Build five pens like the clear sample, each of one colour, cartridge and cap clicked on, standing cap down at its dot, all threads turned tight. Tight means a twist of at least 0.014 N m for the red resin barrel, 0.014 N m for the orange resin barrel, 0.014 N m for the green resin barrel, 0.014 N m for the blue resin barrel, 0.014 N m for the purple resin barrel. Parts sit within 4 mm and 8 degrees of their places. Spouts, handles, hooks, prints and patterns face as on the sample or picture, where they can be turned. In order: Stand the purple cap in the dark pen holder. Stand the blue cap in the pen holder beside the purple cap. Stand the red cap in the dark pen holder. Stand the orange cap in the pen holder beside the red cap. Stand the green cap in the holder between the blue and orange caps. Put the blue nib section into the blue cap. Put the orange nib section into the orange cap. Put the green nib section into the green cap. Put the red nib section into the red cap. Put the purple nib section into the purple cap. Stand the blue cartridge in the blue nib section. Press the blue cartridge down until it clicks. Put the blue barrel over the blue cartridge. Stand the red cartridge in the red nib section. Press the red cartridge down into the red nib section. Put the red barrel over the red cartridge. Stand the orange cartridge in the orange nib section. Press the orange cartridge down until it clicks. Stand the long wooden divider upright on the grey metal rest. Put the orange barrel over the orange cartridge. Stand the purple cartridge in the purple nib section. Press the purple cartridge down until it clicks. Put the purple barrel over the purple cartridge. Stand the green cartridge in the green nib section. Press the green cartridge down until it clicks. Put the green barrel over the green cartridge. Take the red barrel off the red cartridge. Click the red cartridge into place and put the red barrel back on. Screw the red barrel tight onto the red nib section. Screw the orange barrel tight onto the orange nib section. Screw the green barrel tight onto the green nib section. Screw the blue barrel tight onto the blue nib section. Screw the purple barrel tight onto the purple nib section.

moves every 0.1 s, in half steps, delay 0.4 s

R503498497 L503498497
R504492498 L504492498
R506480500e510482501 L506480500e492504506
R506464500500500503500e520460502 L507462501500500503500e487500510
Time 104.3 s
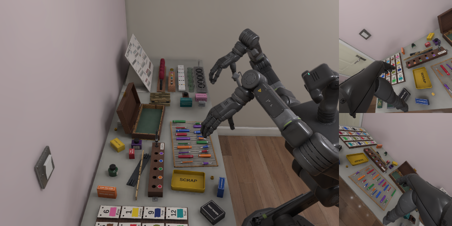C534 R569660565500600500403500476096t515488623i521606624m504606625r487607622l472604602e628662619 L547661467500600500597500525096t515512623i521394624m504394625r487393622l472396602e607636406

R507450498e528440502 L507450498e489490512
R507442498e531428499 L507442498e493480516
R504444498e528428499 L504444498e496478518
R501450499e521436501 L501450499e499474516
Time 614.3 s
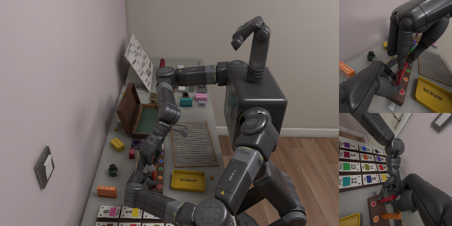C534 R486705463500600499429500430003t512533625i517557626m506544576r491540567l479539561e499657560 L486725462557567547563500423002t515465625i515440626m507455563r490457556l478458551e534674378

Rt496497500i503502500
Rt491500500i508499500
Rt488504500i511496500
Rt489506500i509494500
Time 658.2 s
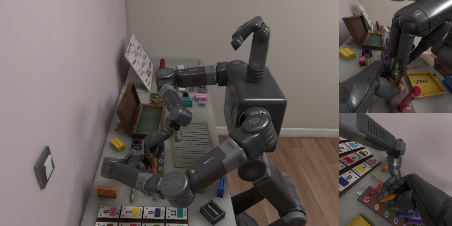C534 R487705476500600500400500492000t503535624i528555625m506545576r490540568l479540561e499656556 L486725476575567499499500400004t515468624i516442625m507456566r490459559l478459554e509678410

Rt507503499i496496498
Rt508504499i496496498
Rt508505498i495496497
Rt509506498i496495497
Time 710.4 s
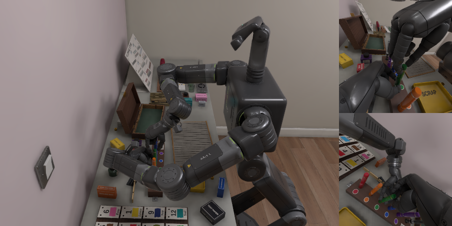C534 R487705489500600500400500492005t504533624i527560626m507545572r490540564l479540558e500656570 L486725489574567499499500400003t515466624i516441625m507455563r490457556l478458551e506679418

Ri497496499
Rt507503499i497496498
Rt507504498i497496498
Rt507505498i496496498
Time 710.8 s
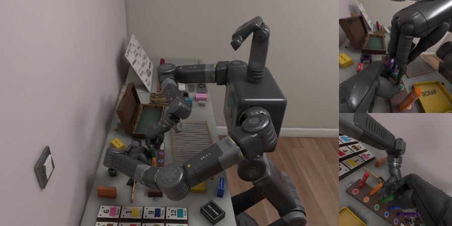C534 R487705489500600500400500492000t505540624i525554625m507545572r490540564l479540558e500656570 L486725489574567499499500400003t515466624i516441625m507455563r490457556l478458551e506679418

Rt508506498i496495498
Rt508506498i496495498 Lt502489496
Rt508507497i497494497
Rt507508497
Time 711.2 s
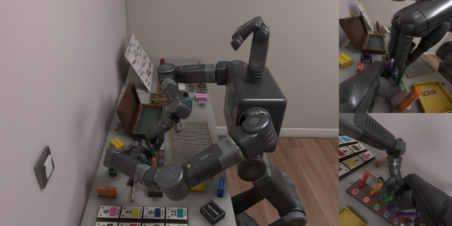C534 R487705489500600500400500492000t509536624i522557625m507545572r490540564l479540558e500656570 L486725489574567499499500400003t515466624i516441625m507455563r490457556l478458551e506679418

Rt503500500i498501500
Rt502497499i499504500
Rt501495499i499505500
Rt498496500i500504500
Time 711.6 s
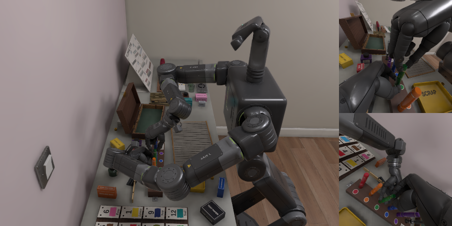C534 R487705489500600500400500492003t514534624i517559625m507545572r490540564l479540558e500656570 L486725489574567499499500400003t516466624i516441625m507455563r490457556l478458551e506679418

Rt493498500i505502500
Rt488503500i510497500
Rt488506500i512494500
Rt492507500i507493500
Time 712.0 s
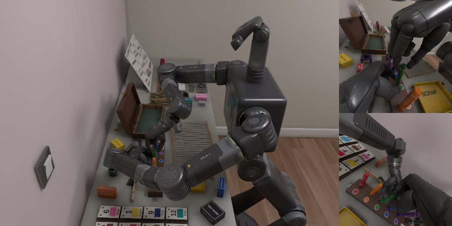C534 R487705489500600500400500492009t516530623i516563625m507545572r490540564l479540558e500656570 L486725489574567499499500400003t516466624i516441625m507455563r490457556l478458551e506679418

Rt500508500i501493499
Rt506509499i496491498
Rt508509499i495491498
Rt507504500i497495499
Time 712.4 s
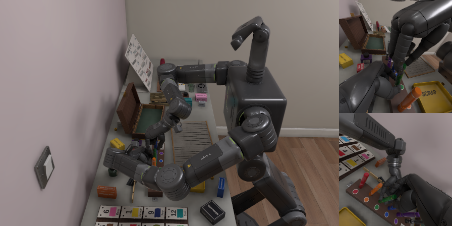C534 R487705489500600500400500492003t503534624i528559625m507545572r490540564l479540558e500656570 L486725489574567499499500400003t516466624i516441625m507455563r490457556l478458551e506679418

Ri497497499
Rt507504499i497497498
Rt507504498i496497498
R501500501t508505498i496496498
